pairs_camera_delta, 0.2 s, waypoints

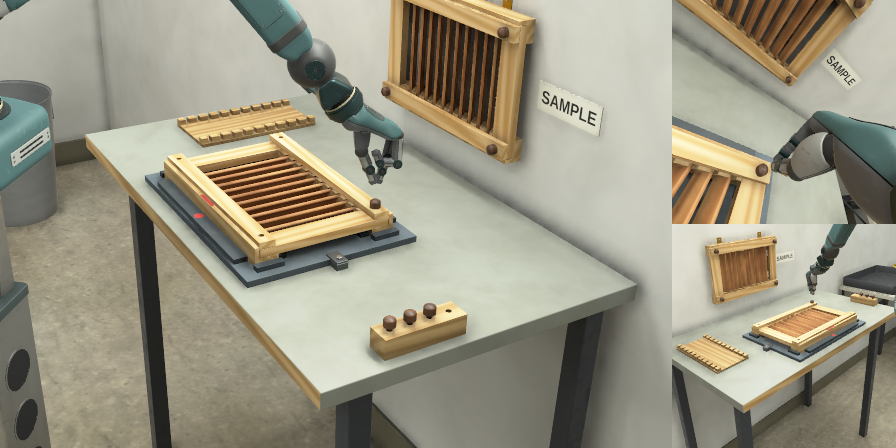R 68 -80 1600, -1 89 45, 98 -8 18, 0, tips 15 42 124, 17 51 125, 6 43 73. Base. Camera 763, 1 -89 -46

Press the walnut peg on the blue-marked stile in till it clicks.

rotation rx=-0.1 ry=-0.1 rz=+0.3 thumb thumb_x=+1 thumb_y=+6 thumb_z=-2 index index_x=+1 index_y=-6 index_z=-2 middle middle_x=+0 middle_y=+0 middle_z=-4 | base forward=+0 left=+0 turn_left=+0.0
